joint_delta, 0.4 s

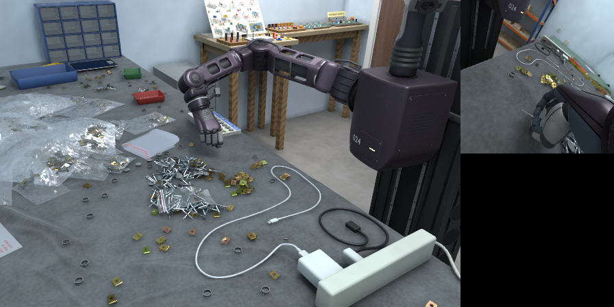R joints 109 61 -119 88 138 -76 -82, 443 -254 24, -9 -1 -100, -14 99 0, 0, tips 15 33 90, 17 44 92, 5 38 53, -8 35 48, -18 35 43. Torso joints 433. Base. Camera 726 705 512, -29 -84 -45, -95 32 1

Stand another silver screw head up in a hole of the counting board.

R507492509486505483506500t501505498i500495497m500500500r500500500l500500500 B500500500
